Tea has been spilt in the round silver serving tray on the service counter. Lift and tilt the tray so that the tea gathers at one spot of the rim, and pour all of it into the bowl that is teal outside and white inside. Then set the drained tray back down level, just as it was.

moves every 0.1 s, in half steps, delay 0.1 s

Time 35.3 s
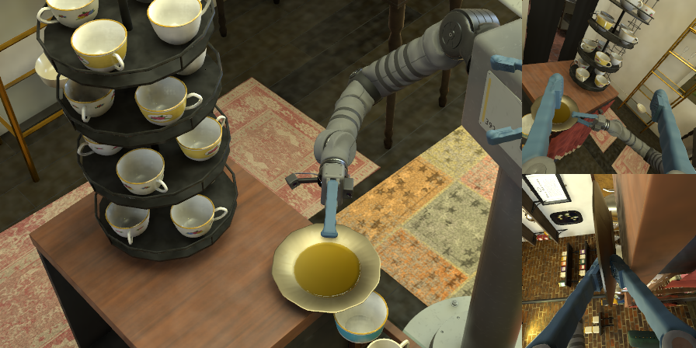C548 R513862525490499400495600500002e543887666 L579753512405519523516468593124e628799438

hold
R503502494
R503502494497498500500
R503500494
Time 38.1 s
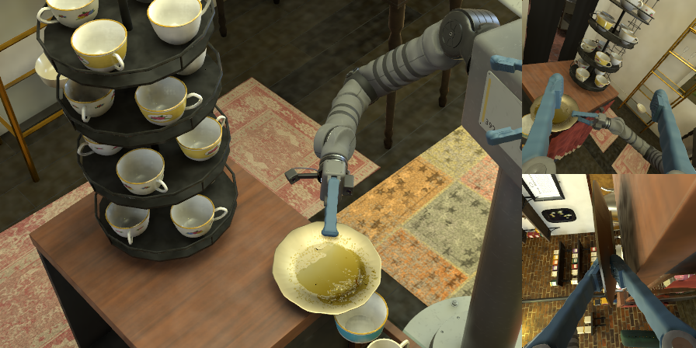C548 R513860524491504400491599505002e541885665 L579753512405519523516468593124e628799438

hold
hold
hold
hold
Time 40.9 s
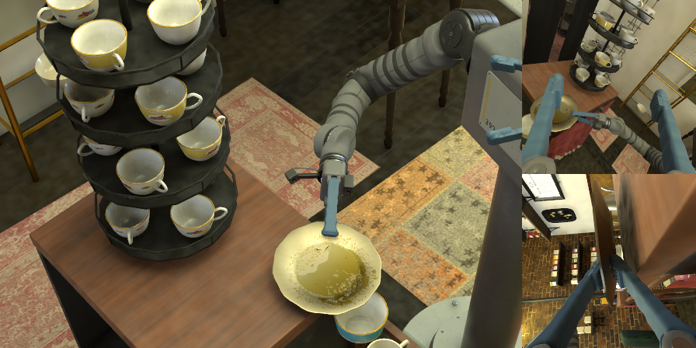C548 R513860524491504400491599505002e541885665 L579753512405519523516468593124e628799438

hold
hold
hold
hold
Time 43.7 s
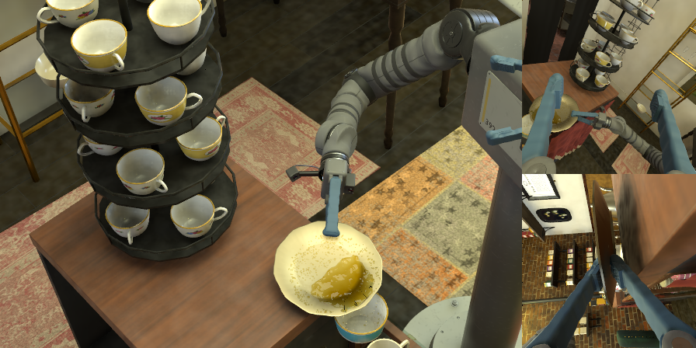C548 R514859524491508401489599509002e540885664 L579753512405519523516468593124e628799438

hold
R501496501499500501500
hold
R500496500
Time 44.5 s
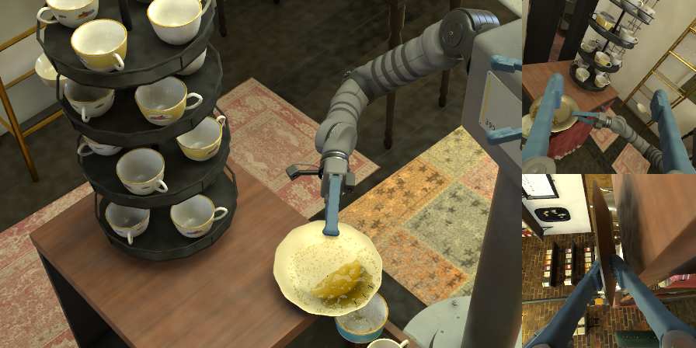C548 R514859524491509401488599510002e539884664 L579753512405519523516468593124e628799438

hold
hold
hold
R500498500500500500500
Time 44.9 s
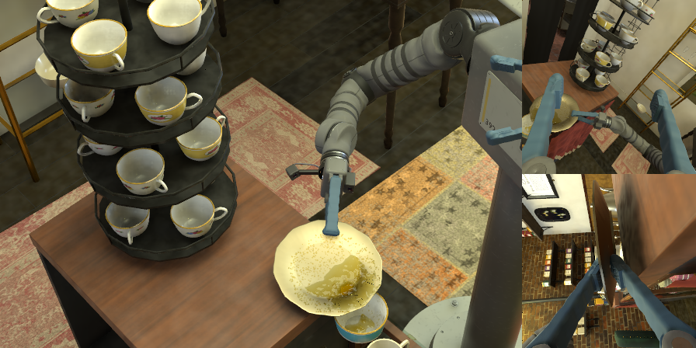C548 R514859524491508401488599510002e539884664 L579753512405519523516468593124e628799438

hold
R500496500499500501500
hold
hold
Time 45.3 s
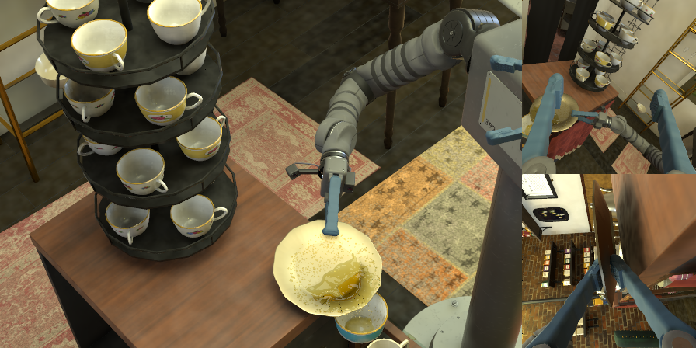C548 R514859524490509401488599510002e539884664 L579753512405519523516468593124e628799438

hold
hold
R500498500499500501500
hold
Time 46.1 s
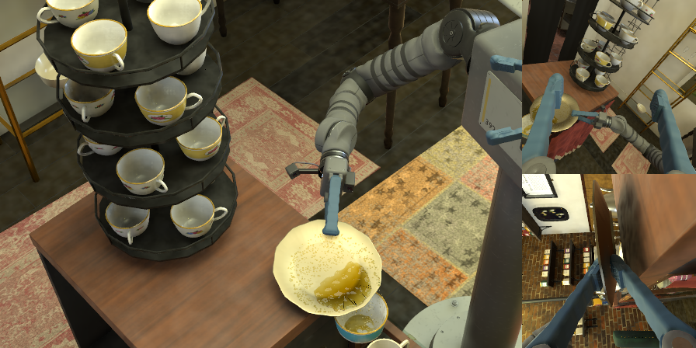C548 R514859524490509401487599511002e539884664 L579753512405519523516468593124e628799438

hold
R501498501
R501496501
hold
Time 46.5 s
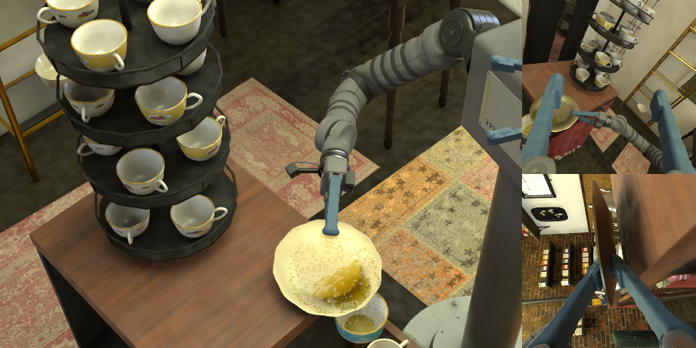C548 R514859524491510401487598512002e538883664 L579753512405519523516468593124e628799438

hold
R500498500499500501500
hold
R500498500
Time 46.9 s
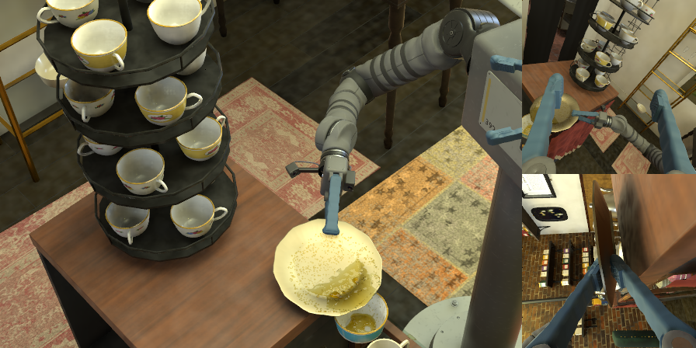C548 R514858524490511401487598512002e538883664 L579753512405519523516468593124e628799438

hold
hold
R499498501499500501500
hold
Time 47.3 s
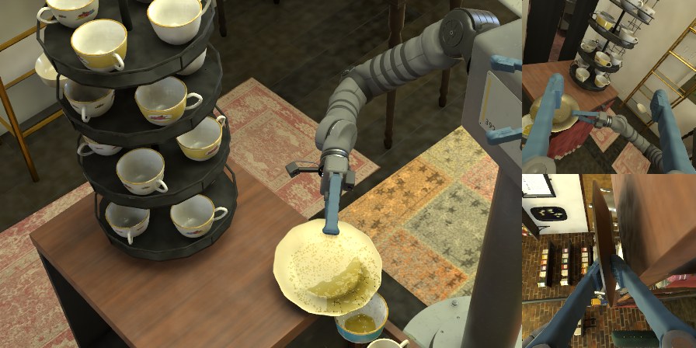C548 R514858524490511401487598512002e538883664 L579753512405519523516468593124e628799438

hold
hold
R500496500
hold
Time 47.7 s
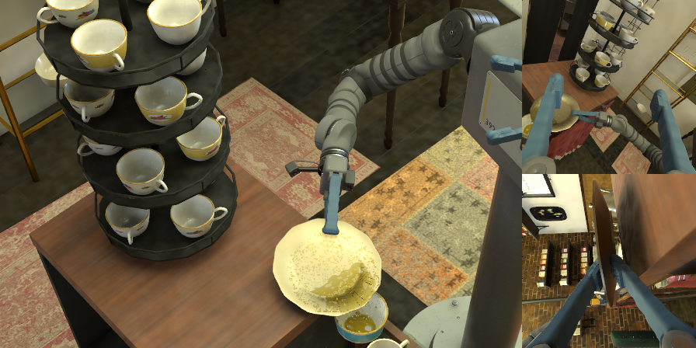C548 R513858524490511401486598512002e538883664 L579753512405519523516468593124e628799438

hold
R500498500499500501500
hold
hold
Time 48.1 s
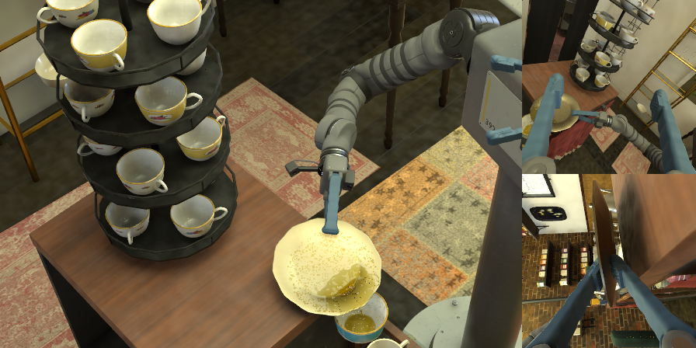C548 R513858524490511401486598513002e538883664 L579753512405519523516468593124e628799438

hold
hold
hold
hold
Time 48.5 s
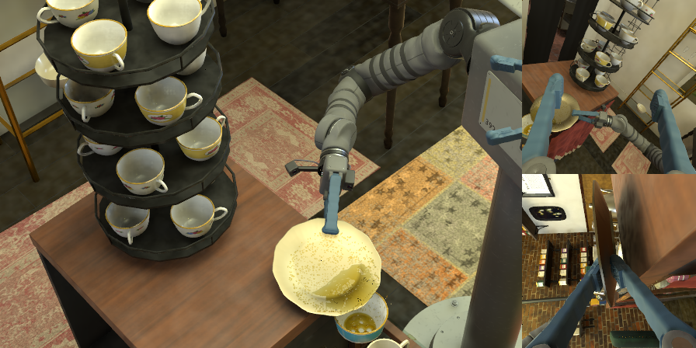C548 R513858524490511401486598513002e537883664 L579753512405519523516468593124e628799438

hold
hold
hold
hold
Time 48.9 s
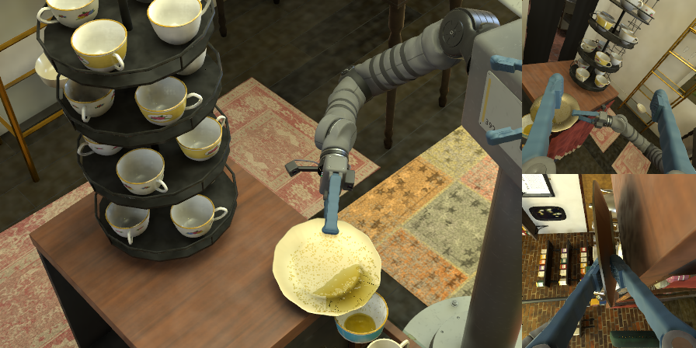C548 R513858524490511401486598513002e537883664 L579753512405519523516468593124e628799438

hold
hold
hold
hold
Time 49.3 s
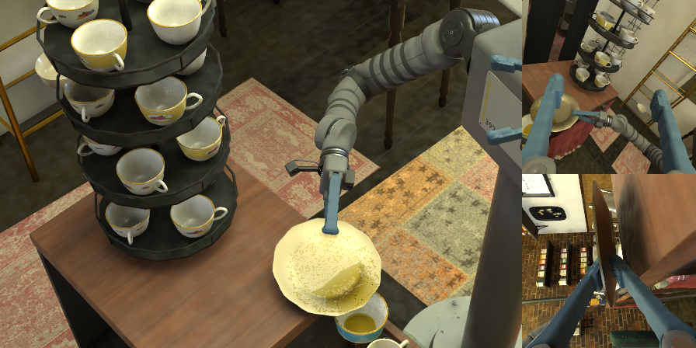C548 R513858524490511401486598513002e537883664 L579753512405519523516468593124e628799438

hold
hold
hold
hold
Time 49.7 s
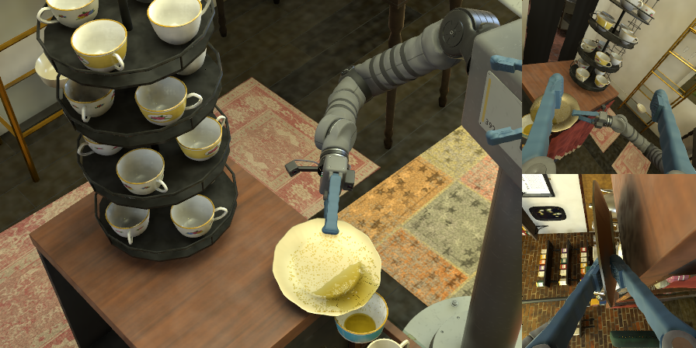C548 R513858524490511401486598513002e537883664 L579753512405519523516468593124e628799438

hold
hold
hold
hold
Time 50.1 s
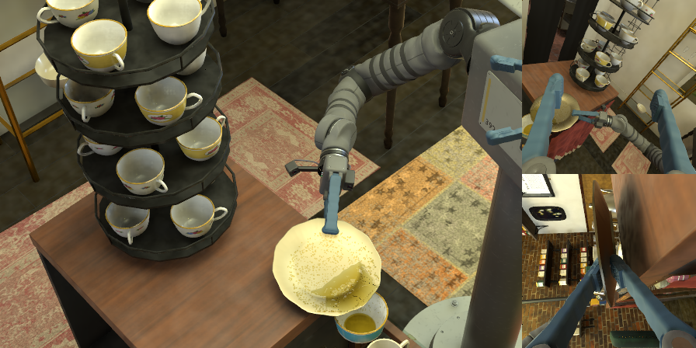C548 R513858524490511401486598513002e537883664 L579753512405519523516468593124e628799438

hold
hold
hold
hold
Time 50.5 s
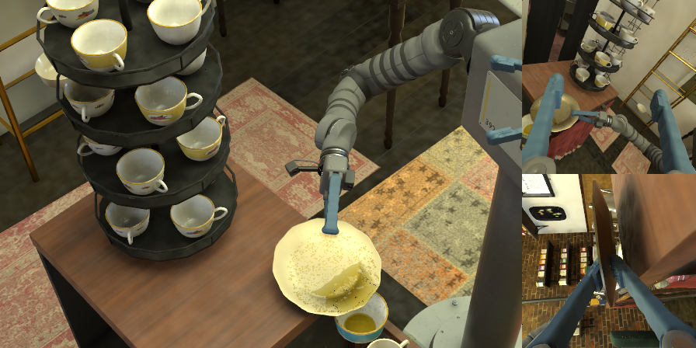C548 R513858524490511401486598513002e537883664 L579753512405519523516468593124e628799438

hold
hold
hold
hold
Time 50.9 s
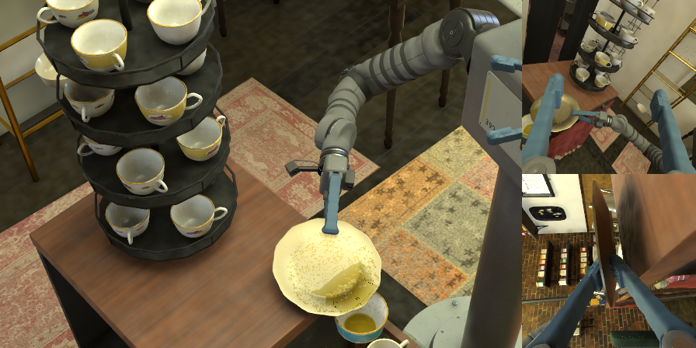C548 R513858524490511401486598513002e537883664 L579753512405519523516468593124e628799438

hold
hold
hold
hold
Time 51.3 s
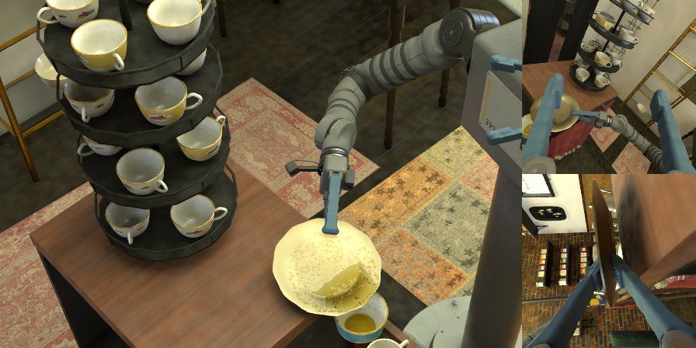C548 R513858524490511401486598513002e537883664 L579753512405519523516468593124e628799438

hold
hold
hold
hold
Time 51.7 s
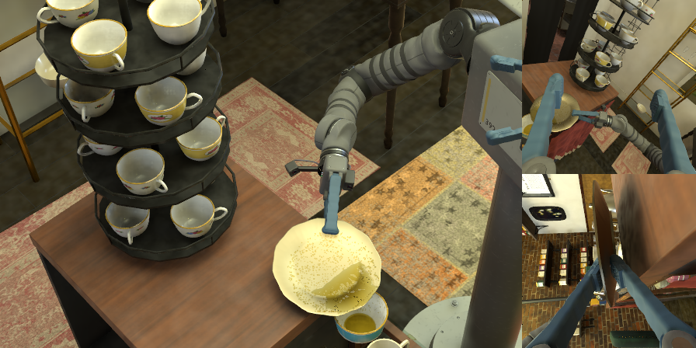C548 R513858524490511401486598513002e537883664 L579753512405519523516468593124e628799438

hold
hold
hold
hold
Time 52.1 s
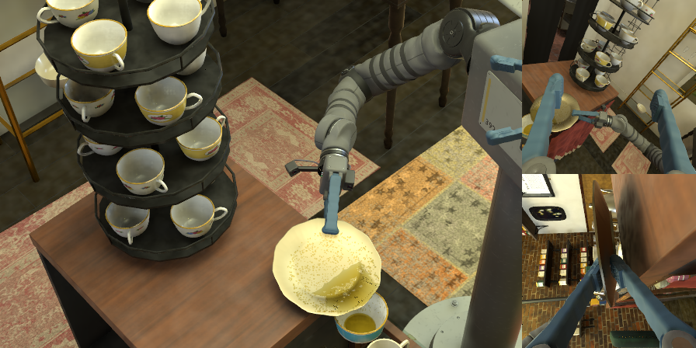C548 R513858524490511401486598513002e537883664 L579753512405519523516468593124e628799438

hold
hold
hold
R501496499
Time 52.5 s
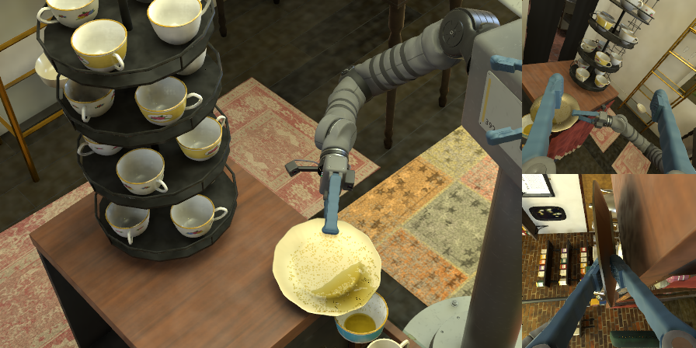C548 R513858524490511401486598513002e537883664 L579753512405519523516468593124e628799438

R501496499499500501500
hold
hold
hold
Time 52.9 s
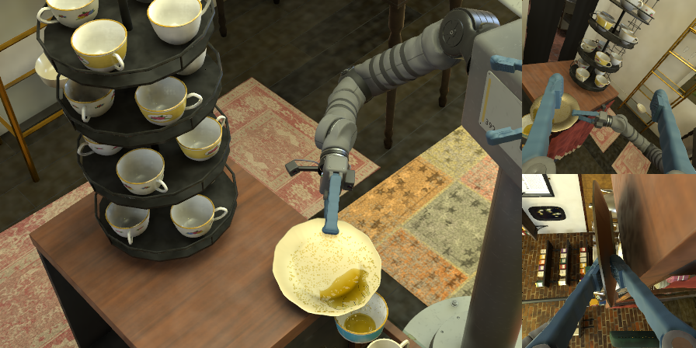C548 R513858524490512401485598513002e537883664 L579753512405519523516468593124e628799438

R500496500
R500496500499500501500
hold
hold
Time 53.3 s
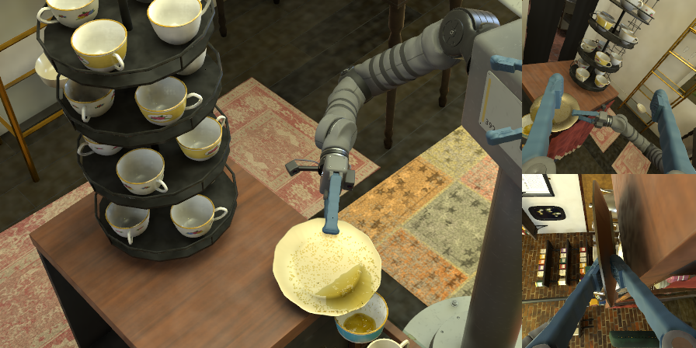C548 R513858524490512401485598513002e537882664 L579753512405519523516468593124e628799438

hold
R501498501500500500500
R501496501
hold
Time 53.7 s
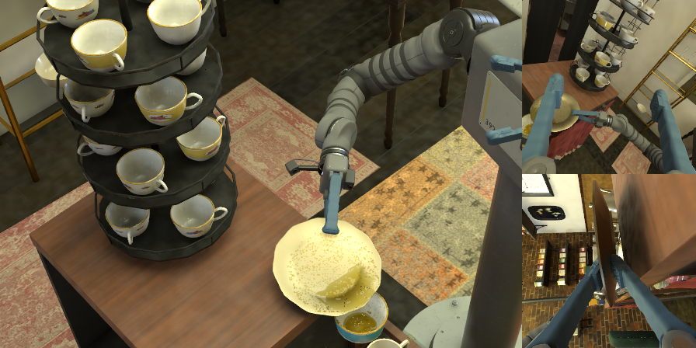C548 R514858524490513401485598514002e537882664 L579753512405519523516468593124e628799438

R500496500499500501500
hold
hold
R501498499499500501500
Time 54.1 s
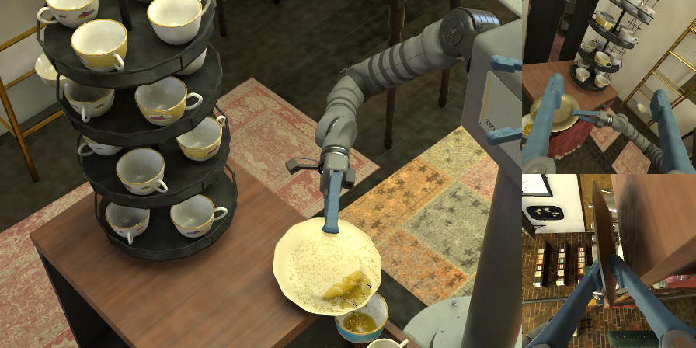C548 R514857524490513401484598515002e536882663 L579753512405519523516468593124e628799438

hold
hold
hold
R500496500499500501500
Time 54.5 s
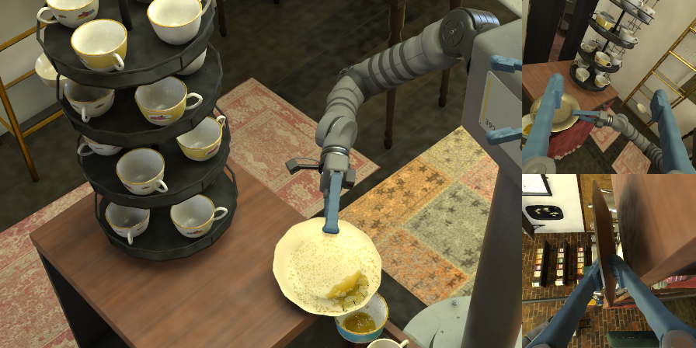C548 R514857524490513401484598515002e536882663 L579753512405519523516468593124e628799438

hold
hold
hold
hold
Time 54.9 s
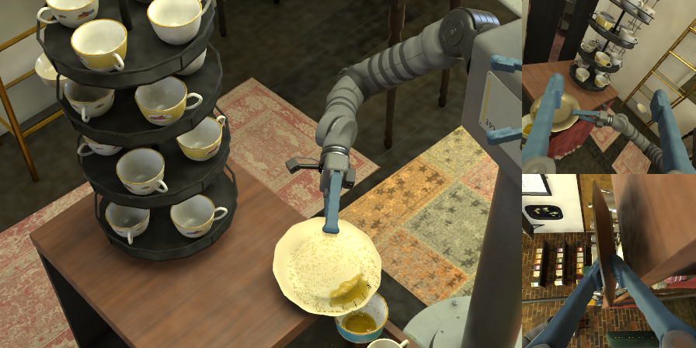C548 R514857524490514401483597515002e536882663 L579753512405519523516468593124e628799438

R501496501499500501500
hold
hold
hold
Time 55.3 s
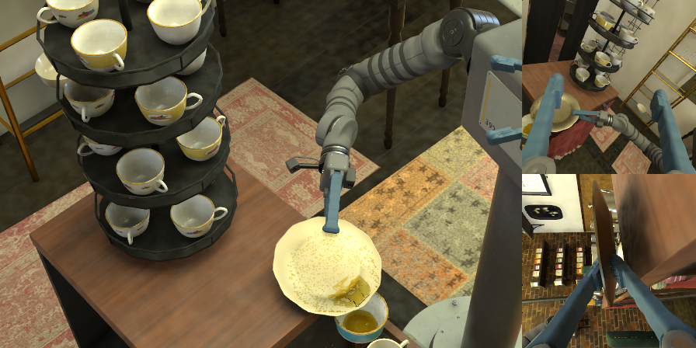C548 R514857524490514402483597516002e536881663 L579753512405519523516468593124e628799438

R501498499500500500500
hold
R501496499
R500496500499500501500
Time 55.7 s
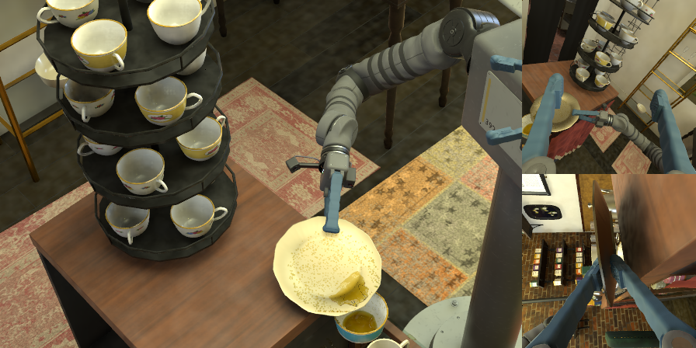C548 R514857524490515402483597516002e535881663 L579753512405519523516468593124e628799438

hold
R500496500
R500496500499500501500
R500496500500500503500
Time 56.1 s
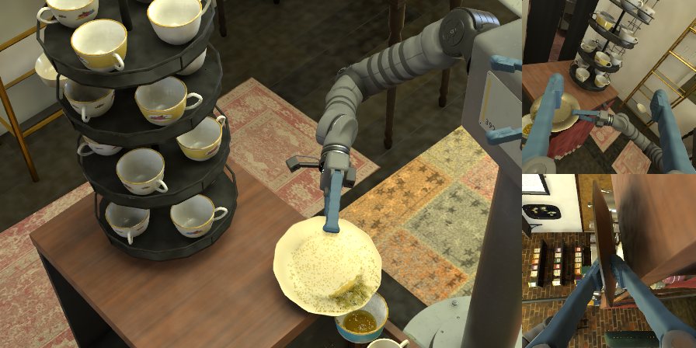C548 R514857524490515402483597517002e535881663 L579753512405519523516468593124e628799438

hold
R500496500
hold
R501496499500500500500
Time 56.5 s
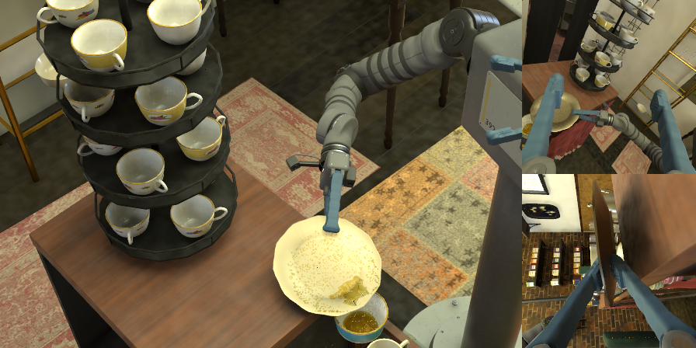C548 R514856524490516402481597518002e535880663 L579753512405519523516468593124e628799438

hold
R501496499500500503500
hold
hold
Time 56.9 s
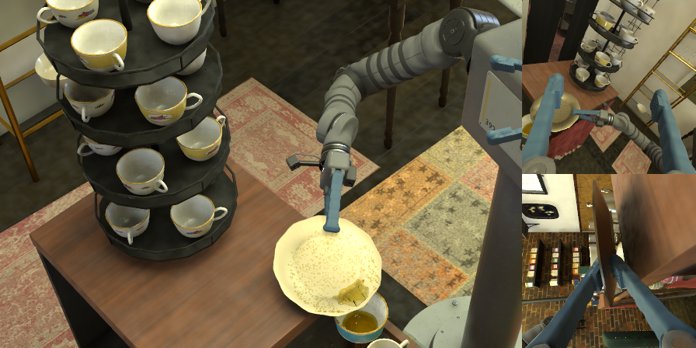C548 R514856524490517402481596519002e534880662 L579753512405519523516468593124e628799438

R500496500499500501500
R500496500501500501500
R500494500
R500494500502500504500
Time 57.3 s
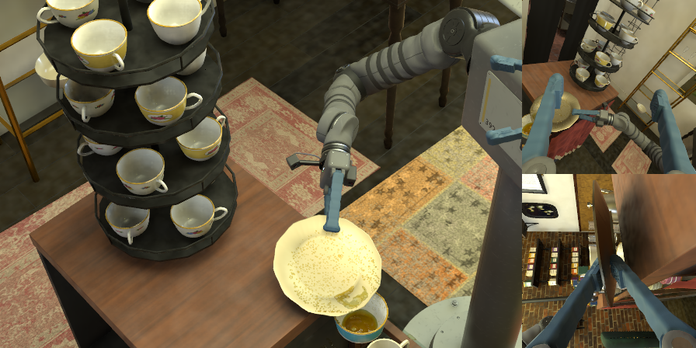C548 R514856524489518402480596520002e533879662 L579753512405519523516468593124e628799438

hold
R501496499502500504500
R501494499
R501492499503500503500
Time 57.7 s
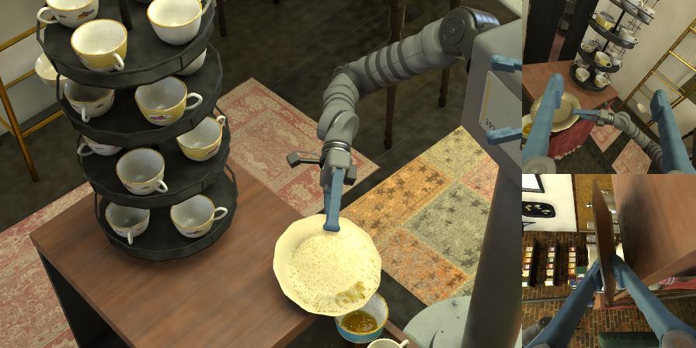C548 R514855524489519402478595521002e532878662 L579753512405519523516468593124e628799438

R501492499502500504500
R501490499503500506500
R503488497503500506500
R503486497506500505500
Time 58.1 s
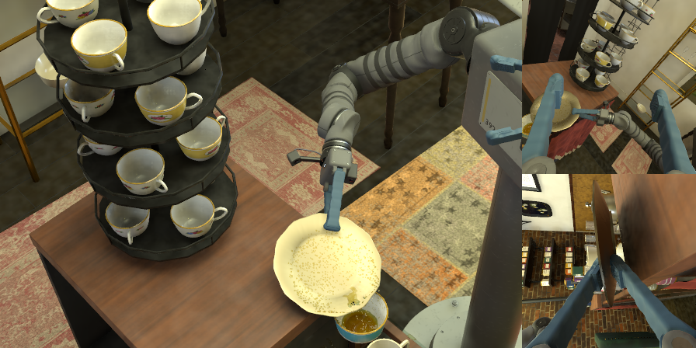C548 R514854523489521403477594524002e530877661 L579753512405519523516468593124e628799438

R504482496506500508500
R504478496508500510500
R505476494509500511500
R507474493512500511500
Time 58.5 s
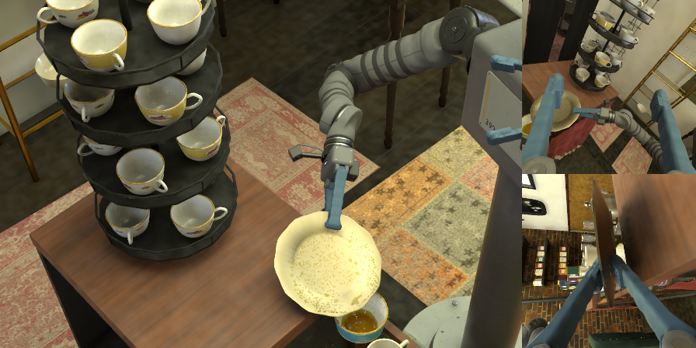C548 R514851523487526404473592528002e527873658 L579753512405519523516468593124e628799438

R508470491513500512500
R509468490514500515500
R511468488515500516500
R511470488515498516500
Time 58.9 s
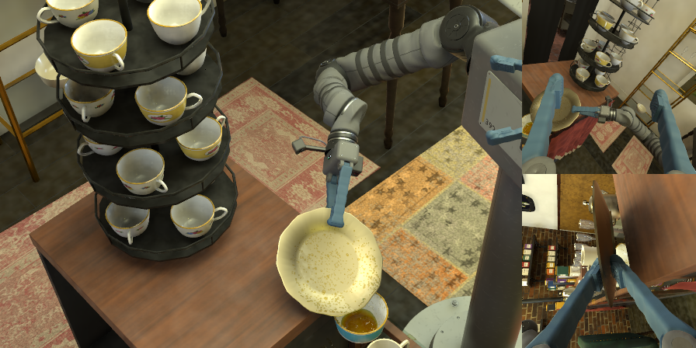C548 R516847521485533407467587536002e520866654 L579753512405519523516468593124e628799438

R509472490512498514500
R508478494510498509500
R504484496506500508500
hold
